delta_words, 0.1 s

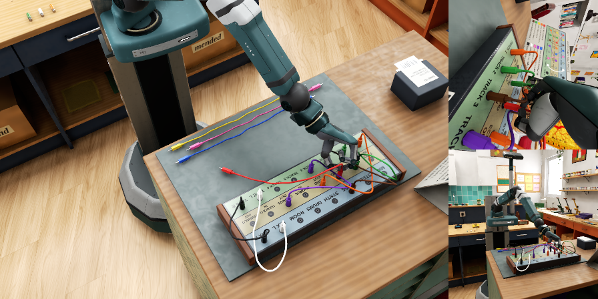R 232 1050 661, 4 72 -69, 100 -1 5, 0, tips 17 37 106, 19 53 109, 7 44 65. Base. Camera 1147, -6 81 58, 100 7 0

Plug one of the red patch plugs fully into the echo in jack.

R left 3 down 12 near 1 tipleft 1 open 1t503522485i506478482m500500498 B500500500
